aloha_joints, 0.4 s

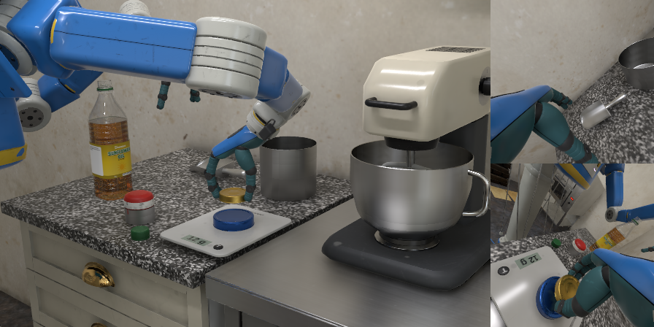R joints 36 81 -53 100 122 -69 -91, 439 -314 84, 0 1 -100, -26 97 1, 51, tips 15 12 125, 21 77 125, 4 79 125. L joints 49 9 -26 97 10 -104 41, 615 3 207, 0 0 -100, -100 0 0, 96, tips 15 12 123, 21 -106 124, 4 -106 125. Torso joints 728. Camera -417 -1071 466, 74 62 -27, 64 -77 -2
[0.854, 0.160, -0.457, 1.697, 0.175, -1.813, 0.709, 1.00, 0.015, 0.012, 0.123, 0.021, -0.106, 0.124, 0.004, -0.106, 0.125, 0.631, 1.413, -0.917, 1.750, 2.121, -1.206, -1.586, 0.53, 0.015, 0.012, 0.125, 0.021, 0.077, 0.125, 0.004, 0.079, 0.125, 0.728]

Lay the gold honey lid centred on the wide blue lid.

[0.853, 0.160, -0.457, 1.697, 0.175, -1.812, 0.709, 1.00, 0.015, 0.012, 0.123, 0.021, -0.106, 0.124, 0.004, -0.106, 0.125, 0.608, 1.373, -0.933, 1.718, 2.083, -1.181, -1.608, 0.38, 0.016, 0.028, 0.123, 0.020, 0.069, 0.124, 0.004, 0.074, 0.124, 0.728]
